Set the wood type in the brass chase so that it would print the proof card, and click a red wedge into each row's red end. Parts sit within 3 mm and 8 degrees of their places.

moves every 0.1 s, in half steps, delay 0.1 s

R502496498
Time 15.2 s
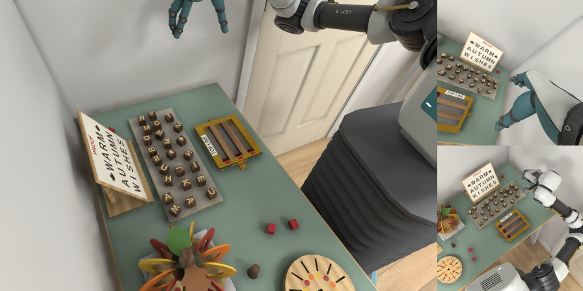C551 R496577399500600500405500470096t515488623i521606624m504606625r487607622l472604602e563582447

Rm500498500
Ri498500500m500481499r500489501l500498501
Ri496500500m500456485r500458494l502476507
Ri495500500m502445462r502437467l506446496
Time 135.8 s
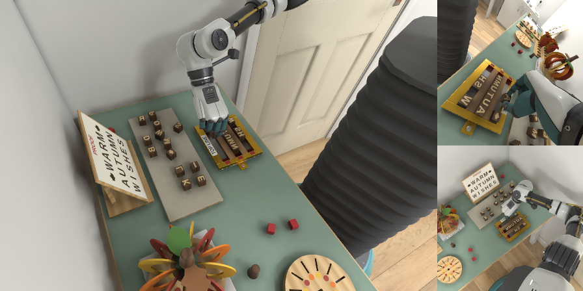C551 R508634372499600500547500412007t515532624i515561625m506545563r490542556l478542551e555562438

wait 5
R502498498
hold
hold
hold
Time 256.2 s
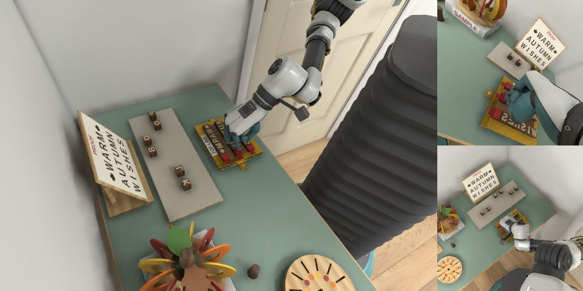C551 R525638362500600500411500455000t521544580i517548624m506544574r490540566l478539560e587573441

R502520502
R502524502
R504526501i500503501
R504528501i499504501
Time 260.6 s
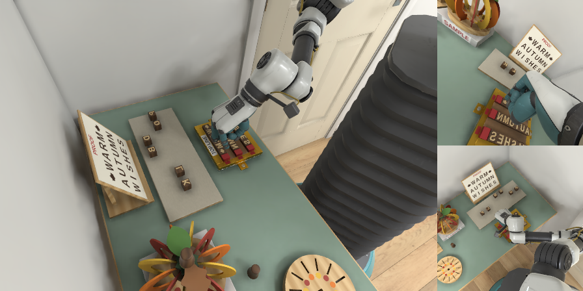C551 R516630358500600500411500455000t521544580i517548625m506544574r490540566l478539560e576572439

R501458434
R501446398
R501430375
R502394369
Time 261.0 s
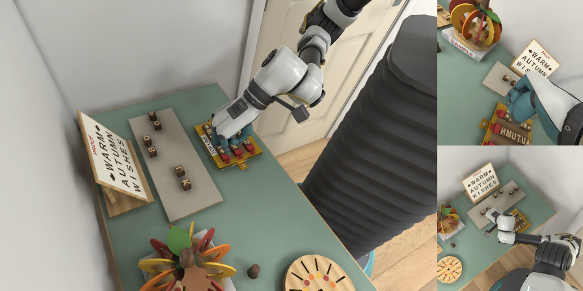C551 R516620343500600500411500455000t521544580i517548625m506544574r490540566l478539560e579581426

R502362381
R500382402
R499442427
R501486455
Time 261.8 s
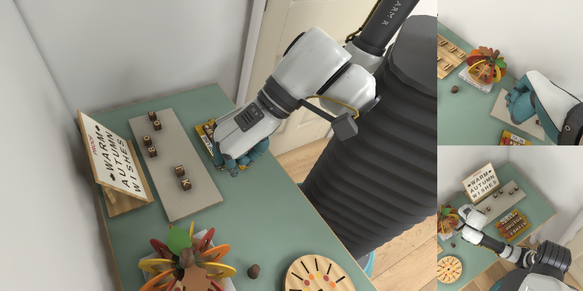C551 R516598316500600501411500455000t521544580i517548625m506544574r490540566l478539560e582591377

hold
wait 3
R504498501
hold
hold
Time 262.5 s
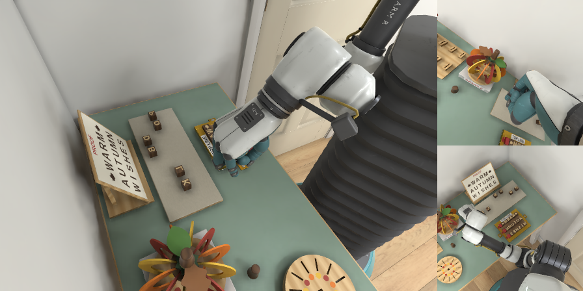C551 R516598316500600500411500455000t521544580i517548625m506544574r490540566l478539560e583592377

R502496500
Rt500501503i500503501m500500501
Rt499498520i499519504m499501513r500499506l500500501
Rt496479539i500534504m498513534r499503528l501497516
Rt495455540i502544501m498543547r498531552l499513540
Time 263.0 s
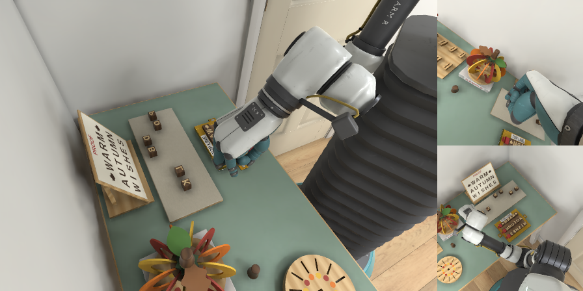C551 R516598316500600500411500455000t521545586i517554626m506543578r490540567l478539560e583592377

Rt496451523i504535497m499554535r497559548l494547545
Rt498463505i504525495m500548516r499557526l494567524
Rt499481497m500526502r500538504l497549504
Rt499492498m500511500r500517498l499524493
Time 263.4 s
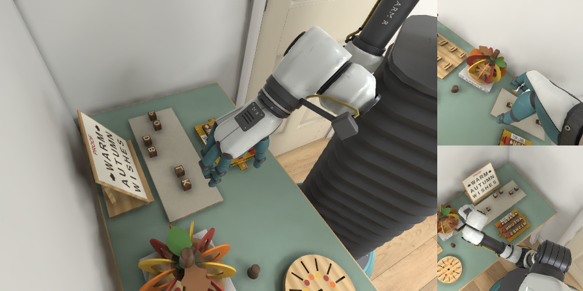C551 R516598316500600500411500455086t516496625i520597627m504595625r487590624l473579609e583592378

Rl500508496
hold
Rm500501500
hold
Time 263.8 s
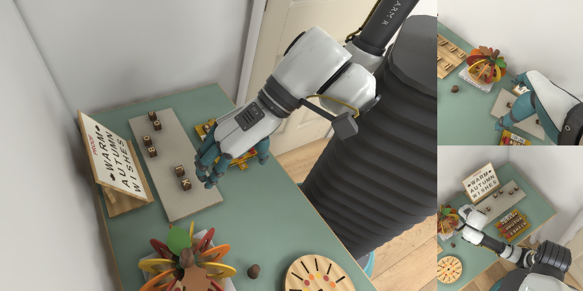C551 R516598316500600500411500455096t515488623i521604625m504606625r488606622l472603603e583592377

hold
hold
hold
hold
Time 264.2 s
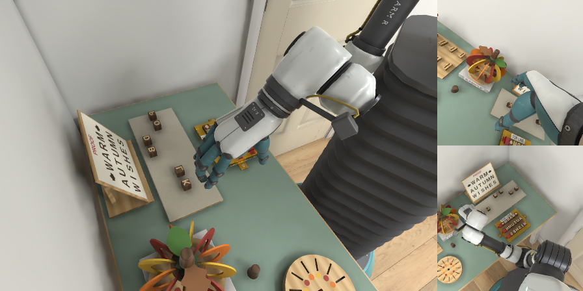C551 R516598316500600500411500455096t515488623i521604625m504606625r488607622l472605602e583592377

hold
hold
hold
hold
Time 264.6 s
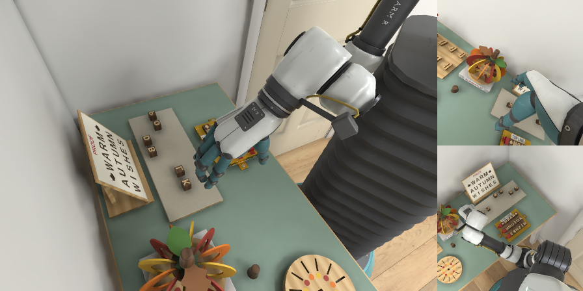C551 R516598316500600500411500455096t515488623i521604625m504606625r488607622l472605602e583592377

done
